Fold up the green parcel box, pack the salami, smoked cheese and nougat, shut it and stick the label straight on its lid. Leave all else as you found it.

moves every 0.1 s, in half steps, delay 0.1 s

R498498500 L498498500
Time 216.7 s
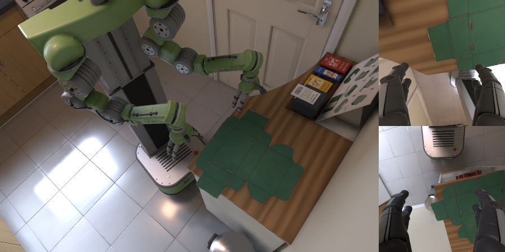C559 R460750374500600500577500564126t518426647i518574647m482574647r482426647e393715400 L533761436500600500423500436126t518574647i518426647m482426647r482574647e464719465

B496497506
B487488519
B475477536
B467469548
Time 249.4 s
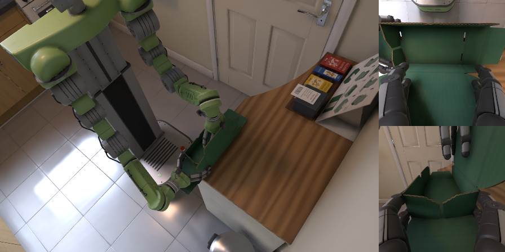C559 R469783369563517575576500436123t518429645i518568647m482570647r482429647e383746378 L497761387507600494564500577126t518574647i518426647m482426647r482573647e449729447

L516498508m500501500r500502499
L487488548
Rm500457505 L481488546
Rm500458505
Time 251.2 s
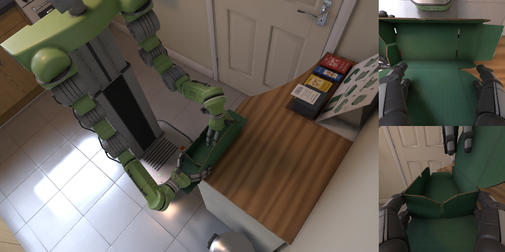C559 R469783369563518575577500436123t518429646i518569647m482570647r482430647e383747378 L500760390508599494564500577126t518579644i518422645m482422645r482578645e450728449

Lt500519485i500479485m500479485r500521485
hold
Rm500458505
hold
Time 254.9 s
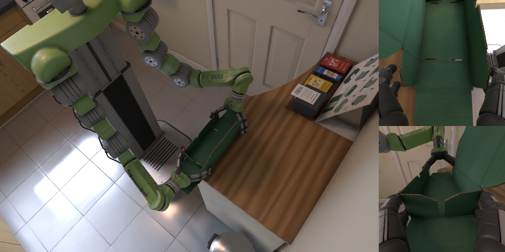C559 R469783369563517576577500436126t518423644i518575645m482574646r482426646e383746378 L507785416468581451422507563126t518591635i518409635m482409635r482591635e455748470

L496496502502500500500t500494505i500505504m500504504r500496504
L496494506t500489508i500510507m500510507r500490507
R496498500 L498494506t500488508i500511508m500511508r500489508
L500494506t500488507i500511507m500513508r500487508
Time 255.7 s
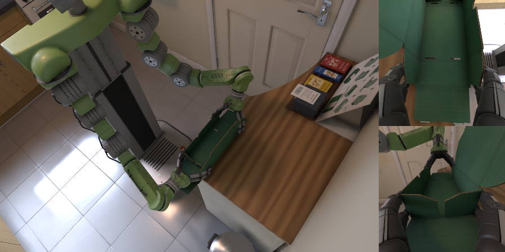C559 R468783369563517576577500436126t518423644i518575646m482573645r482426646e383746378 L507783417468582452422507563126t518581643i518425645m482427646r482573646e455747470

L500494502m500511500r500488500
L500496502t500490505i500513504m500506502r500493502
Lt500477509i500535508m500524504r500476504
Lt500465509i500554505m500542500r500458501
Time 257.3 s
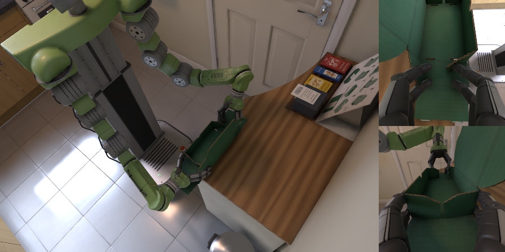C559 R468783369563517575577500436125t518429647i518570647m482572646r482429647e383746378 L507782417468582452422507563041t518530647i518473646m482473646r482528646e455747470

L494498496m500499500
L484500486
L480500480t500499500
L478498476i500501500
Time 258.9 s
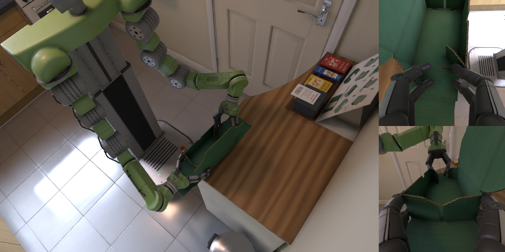C559 R468783367565517574575500434126t518428646i518572646m482572646r482429646e382747378 L501782410469582451421507561038t519525646i518471647m482476647r482528646e451749469

Lt500509502m500487501
Lt500509502
Lt500509502m500487501
Lt500510501
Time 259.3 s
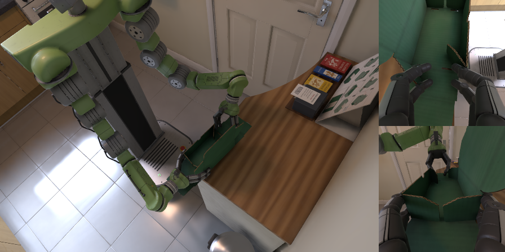C559 R468783367565517574575500434126t518427646i518572646m482573646r482429646e382747378 L501782410469582451421507561039t519526647i518471647m482473647r482528646e451749469

Rt500508502i500480505m500480505r500517504 L494494498m500487501
Rt500517504i500467506m500466505r500530505 L508474512
Rt500526505i500454505m500453504r500543504 L523458530t500510501
Rr500545504 L549460549
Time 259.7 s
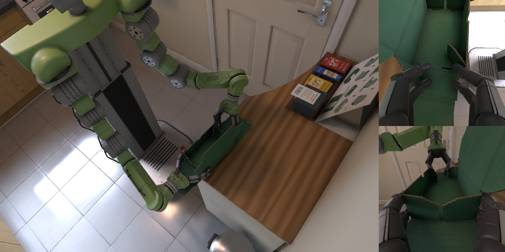C559 R468783368565516574575500434125t518429646i518570646m482571646r482429646e382747379 L502780411469582451421507561042t518529647i518471647m482470647r482528646e452748469

Rr500544504 L561474555t500498500m500501500
Ri500458504m500457504 L541486537t500493499m500508499
L514494514m500510499
Lt500495499
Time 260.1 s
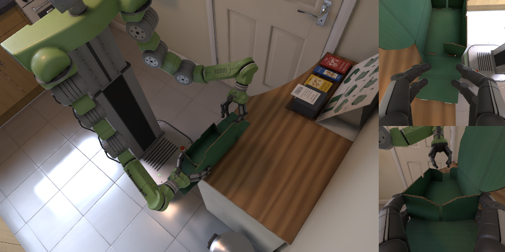C559 R468783369564517575576500435123t518430646i518568647m482569647r482429646e383746378 L512774420468581451422507562046t518533647i518471647m482464648r482528646e460743471

hold
hold
L502500500
R500500500500496500500 L518508502
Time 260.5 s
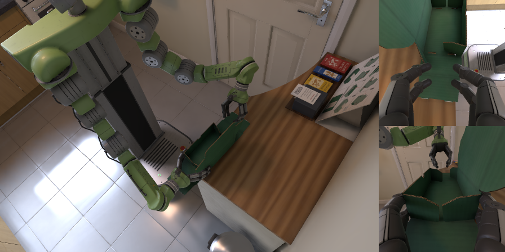C559 R468783369563517575577500436123t518430647i518569647m482570647r482429646e383746378 L512774420469582451422507562041t518529646i518471647m482471647r482528646e460743471

R500500500500492500500 L536516501500502500500
R500498500500490498500 L538524489
R500498500498490500500 L526528477
R500498500498494500500 L505528470502500498500
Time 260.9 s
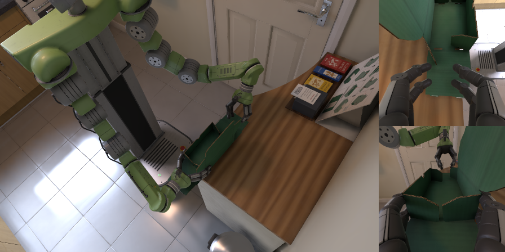C559 R468783369560516578579500439123t518430647i518569647m482569647r482429646e385745376 L518778419467581452423507563041t518528646i518471647m482471647r482528646e466742469

Rt500522505r500545504 L485524470
L471514471
L464508479
L464502495
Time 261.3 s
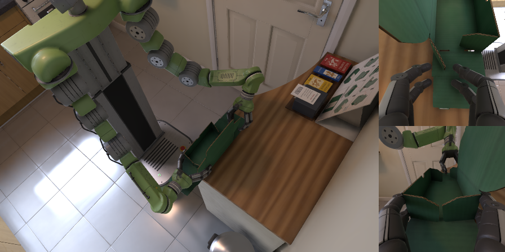C559 R469783369558517580581500441123t518430647i518569647m482570647r482429646e386745375 L517783413468582453423506564041t518528646i518471647m482471647r482528646e465743467

R498500502 L466500509
L466498515
L468498515
L470498509
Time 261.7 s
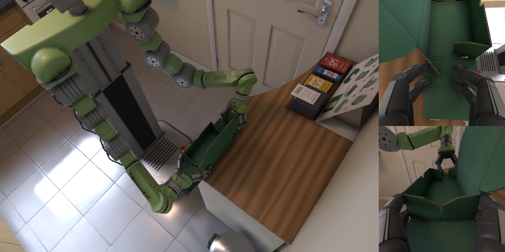C559 R468783369558517580581500441123t518429647i518568647m482569647r482429646e386744375 L510783414469582453423507563042t518528646i518471647m482471647r482528646e458747469

R498500500500500500500 L476500506i500502499
L486498502
hold
Li500504499
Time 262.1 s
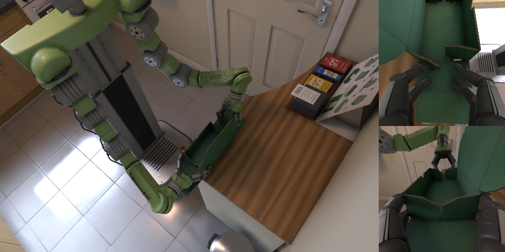C559 R468783369557517580581500442123t518430647i518568647m482569647r482429646e386744374 L505783415469582453423507563043t518528646i518469647m482471647r482528646e454748470

Li500504499
Rt500518505i500462505m500461505r500542505 L496500500i500505499
Rt500513504i500470505m500468505r500534506 L494500500498500500500
Rt500510503i500475505m500474505r500529506 L494500498
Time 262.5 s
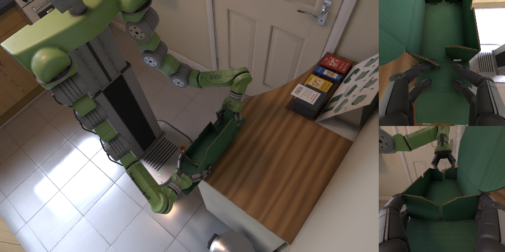C559 R468783369557517580581500442123t518429646i518568647m482569647r482429646e386744374 L505783415468582452423507563042t518528646i518470646m482471647r482528646e454748470

R500498502t500509503i500480505m500478505r500525506 L494500498
Rt500508502i500483504m500481504r500523505 L494498498i500505500
Rt500507503i500485504m500483504r500521505 L494498496
Ri500486504m500485504r500519505 L494498496
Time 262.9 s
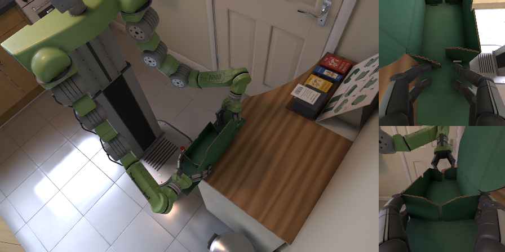C559 R468783369557517580581500442125t518428646i518569647m482569647r482427646e386744374 L505783414468582452422507563041t518528646i518472646m482471647r482528646e453748470

Rt500506503i500487504m500486504r500518505 L492500496
Ri500488504m500487504r500517505 L490500492
Rt500507502i500489503m500487503 L486500488
Rm500488503 L484500484i500502500
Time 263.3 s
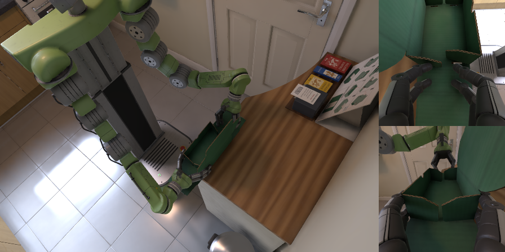C559 R468783369557517580581500442126t518426646i518569647m482570647r482427646e386744374 L504783413469582452422507563039t518528646i518473646m482471647r482528646e453749470

Rt500507502r500516504 L482500482
Ri500490503 L480498482i500501500
L482500484
L486500488i500499500
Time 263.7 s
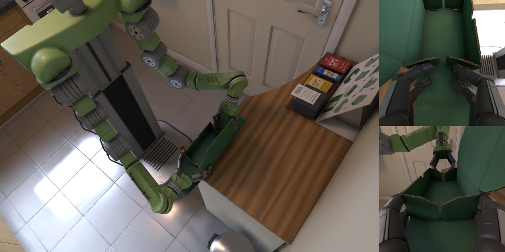C559 R468783369558517580581500442126t518427646i518569647m482570647r482427645e386744374 L500783409468582452422507563038t518528646i518474646m482471647r482528646e451749469

Rm500489503 Li500498500
Rt500505502 L496498498
Li500497500
Lt500501501
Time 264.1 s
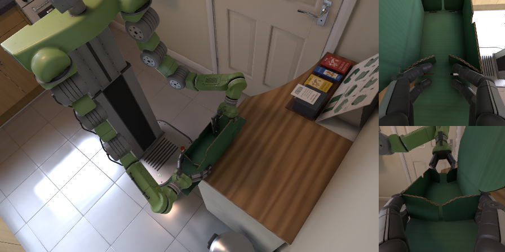C559 R468783369558517580581500441126t518427646i518570647m482570647r482427645e386744374 L499783408468582452423507563038t518528646i518474646m482471647r482528646e450750469

Li500497500
hold
hold
Li500497501
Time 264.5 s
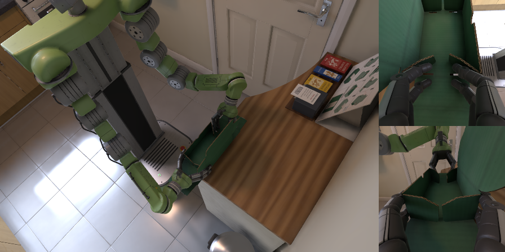C559 R468783369558517580581500441126t518427646i518570647m482570647r482427645e386744374 L499783408468582452423507563039t518528647i518473646m482471647r482528646e450750469

Rt501510503i499482505m500481505r500524506 L504490506t500505500i500494501m500497500r500504500
Rt501519505i499468505m499467505r500538506 L514470516i500493501
Rt500526505i499457504m499456504r500548504 L520454520500508494500t500506500i500493500r500503500
Rt500525505r500548504 L512450514502526478500m500499500
Rm499456503r500547504 L502454504503544466500
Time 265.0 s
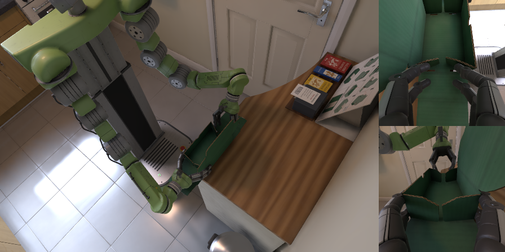C559 R468783369558517580581500441123t519429647i518569647m482569647r482429646e386744374 L502778411469582452424508565049t518532647i518467647m482469647r482531646e453748469

L496456498505552460500t500499500i500502500
L494460496505552460500t500498500i500503500
L492466492507554464500t500497500
L490472484507556466500i500502500
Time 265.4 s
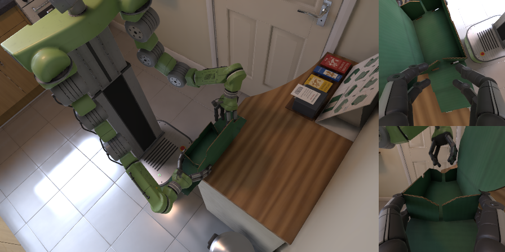C559 R468783369558517580581500441123t519430647i518568647m482569647r482429646e386744374 L502769411478591464455523586051t518533647i518466647m482468647r482531646e452741466

L488478478509556468500
L485482474511556470500
L483486468511558472500
Re502502498 L483490466513558474500e482452482
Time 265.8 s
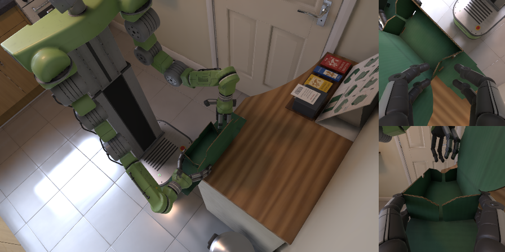C559 R468783369558517580581500441123t519430647i518568647m482569647r482429646e386744374 L500765407488597477499523597047t518531647i518468647m482468647r482531646e450735462

Re502504498 L483492464513556474500e480454482
L481492464513556474500
L481494466513558474500
Rt500522505r500548504 L491488460510550478500
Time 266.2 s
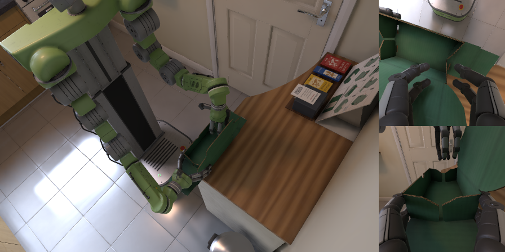C559 R468783369558517580581500441123t519430647i518568647m482569647r482429646e386745375 L497763400500599489543510590047t518531647i518468647m482468647r482531646e446727458

L513480450504526486500
L533480445500508496500
L545494451
L534502477
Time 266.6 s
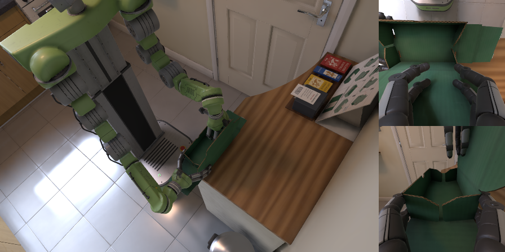C559 R468783369558517580581500441123t519430647i518569647m482569647r482429646e386745375 L499760389508599494564500577047t518531647i518468647m482468647r482532646e449723450

L503496526
L485490572494496502500
L496498606488494512500
L514506622482492520500
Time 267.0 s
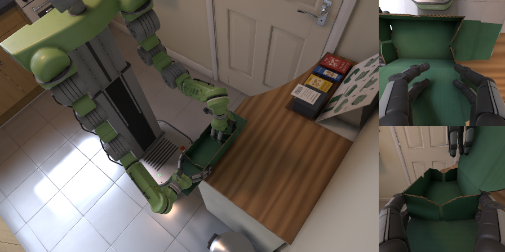C559 R469783368558517579580500441123t519430647i518569647m482570647r482429646e386745375 L502760392507599492563501577047t518531647i518468647m482467647r482532646e449724452

L524512626480492524500
L526514627479492526500
L526516625477492526500
L524524622477494526500
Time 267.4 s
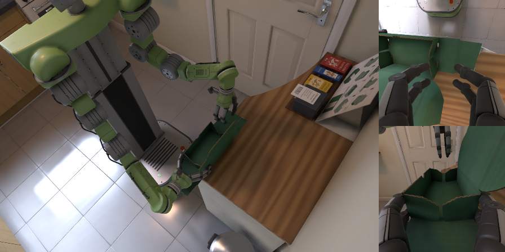C559 R468783369558517580581500441123t519430647i518569647m482570647r482429646e386745375 L506762417493597478558522579047t518531647i518468647m482468647r482532646e447727467

Rt500521504r500549504 L522536620478496524500
L524550612478498524500
L526566603476500522500
Re502502498 L524582586476502522500e549504533
